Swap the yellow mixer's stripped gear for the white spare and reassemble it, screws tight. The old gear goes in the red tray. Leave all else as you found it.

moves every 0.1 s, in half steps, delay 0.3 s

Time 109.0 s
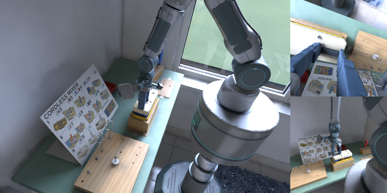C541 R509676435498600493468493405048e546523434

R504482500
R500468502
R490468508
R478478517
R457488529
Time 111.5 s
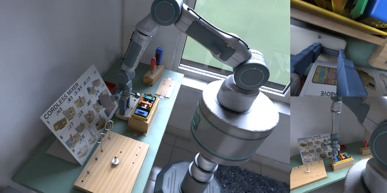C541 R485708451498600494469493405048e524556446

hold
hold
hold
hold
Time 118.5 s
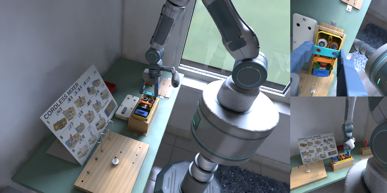C541 R527680463513599496595487470067e549526451

R474498419
R476500429498502500500
R483510446
R489520464
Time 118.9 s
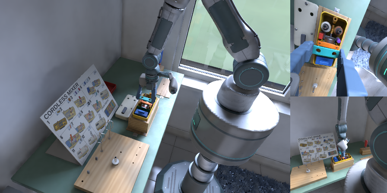C541 R522679446512599497594487470067e545526439

R496522482
R500516496500500502500
R502508502
hold
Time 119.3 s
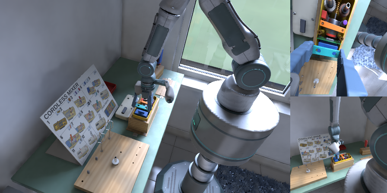C541 R518682435513599496594487469067e541529434

R502498500
hold
hold
R502502500
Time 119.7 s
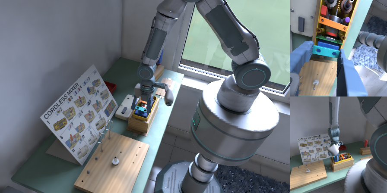C541 R518684435512599496594487469067e540530434

R502506500500502500500
R502506500
R504506500
hold
hold
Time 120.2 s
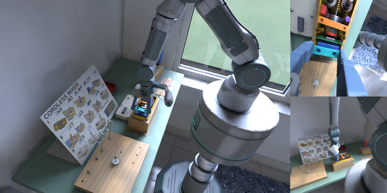C541 R518686435512599496594487468067e539531434

hold
R502498500500500500510
hold
hold
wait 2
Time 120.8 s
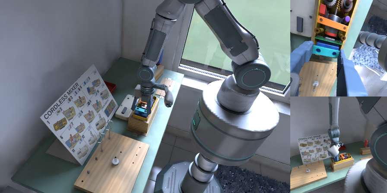C541 R519686435512599496594487468067e539531434

hold
R504498500
hold
R504498498
hold
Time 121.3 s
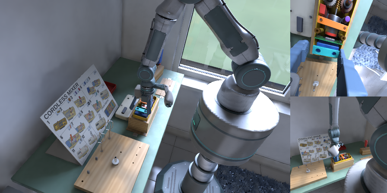C541 R519686435512599496594487468077e539531434

hold
hold
R502480500
R504460502500500500460
R506448512500500502460
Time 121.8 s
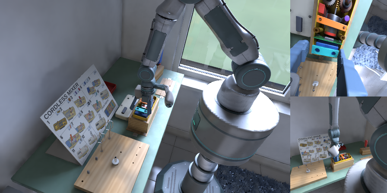C541 R519686435512599496594487468077e539531434

R509450526500500502460
R515470550502500504460
R520494570502500506480
R524508583502500508500
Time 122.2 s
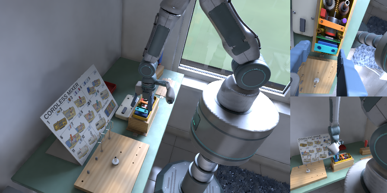C541 R520678437511599496594488468053e546524435

R526510587504500510500
R524508577504500508500
R519506562504498506500
R511508538
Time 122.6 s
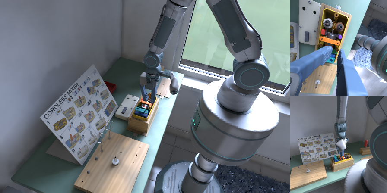C541 R524677453506600497594493468020e550523446

R506512518502500502500
R504508506
hold
hold
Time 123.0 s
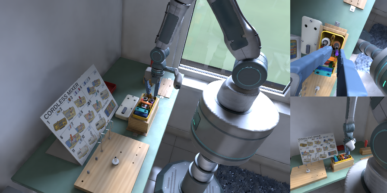C541 R527679465502600499595498469020e551524453

hold
hold
hold
R500498498
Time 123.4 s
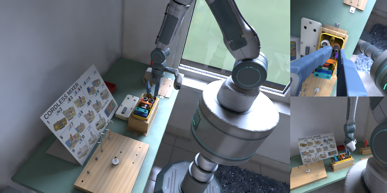C541 R527680465502600499595498468020e551525453

hold
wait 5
R502508498
R502520498
R502530498
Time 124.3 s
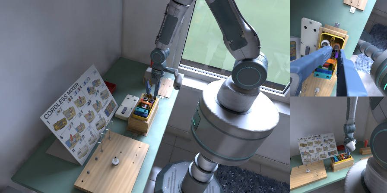C541 R527680465502600499595498468020e551525453

R502532498
R500522500
R498512500
hold
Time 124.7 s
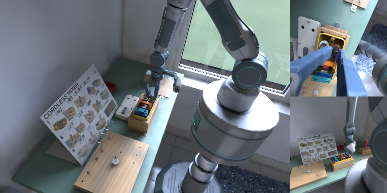C541 R527686465502600499595498468020e547529455

hold
R500498498500500500488
hold
hold
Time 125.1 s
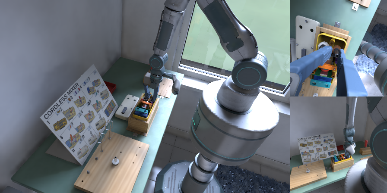C541 R526688465502600499595498468020e545531456

hold
hold
hold
hold
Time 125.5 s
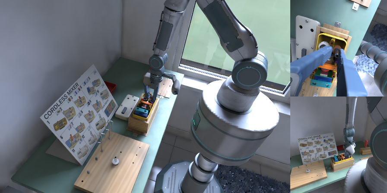C541 R526688465502600499595498468020e545531456

hold
R502498500500500502497
hold
hold
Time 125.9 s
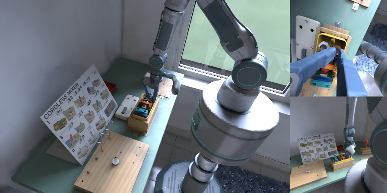C541 R526688465502600499595498468010e545531456

hold
R502492498
R502488498
R502486498
R502484498
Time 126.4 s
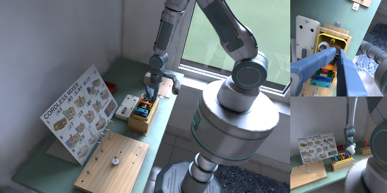C541 R526688465501600499595498468009e546531456

R502482498
R502482498
R502488498
hold
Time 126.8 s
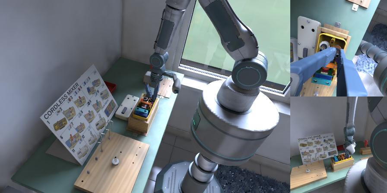C541 R526685465501600499595499468009e548528455

hold
R502480500
R502458500
R502436498
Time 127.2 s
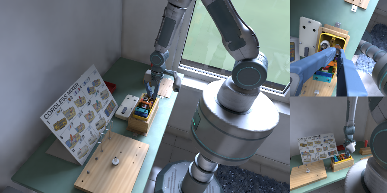C541 R526684465501600499595498468009e548527455

R500426494500502500500
R492434480500510498500
R481456460500520498500
R469480437502532500500
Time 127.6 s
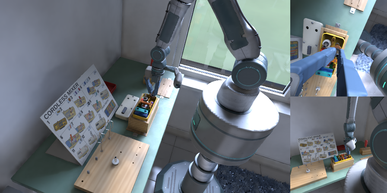C541 R526674465501600499595499468009e557518450

R462498419502540500500
R458506411500546500500
R456508407498548500500
R456508407498548502500
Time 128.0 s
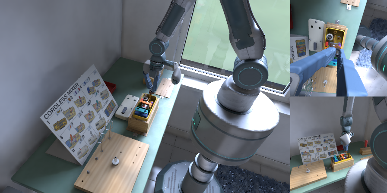C541 R521666455502600500587498451009e558516440

R456510407500548502500
R458524411498546502500
R460540415498544502500
R460550419498542502500
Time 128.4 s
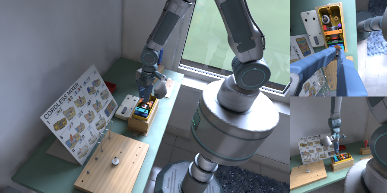C541 R511668435502600499564498423009e551519429

R460552419498542502500
R462552419498542502500
R462552419498542502500
R460552421500542502500
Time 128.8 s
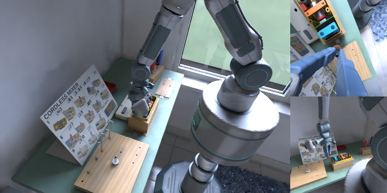C541 R502677416501600499536499407009e541528418

R462550425500540502500
R468544433498534502500
R475536447498528502500
R483526466498520502500
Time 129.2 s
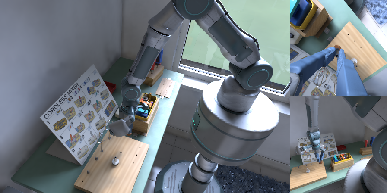C541 R493689398501600499505499400009e533539406

R492518482498510502500
R498508494
hold
hold
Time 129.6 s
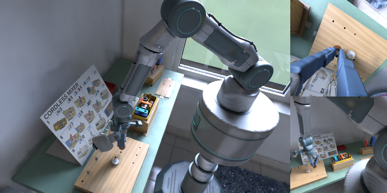C541 R488696388501600499486499401009e529546400

hold
hold
R502496504
R502496506
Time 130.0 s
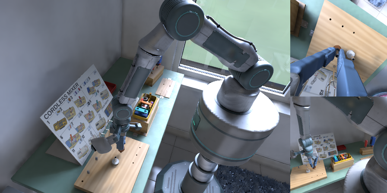C541 R488697387500600498486498401009e529547400

hold
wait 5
R502500500
R502504500
R502508502
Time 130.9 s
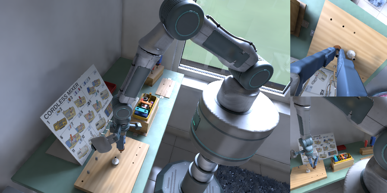C541 R488697388500600498486498401009e529547400

R502508502
R502508502
R502508500
R502510500
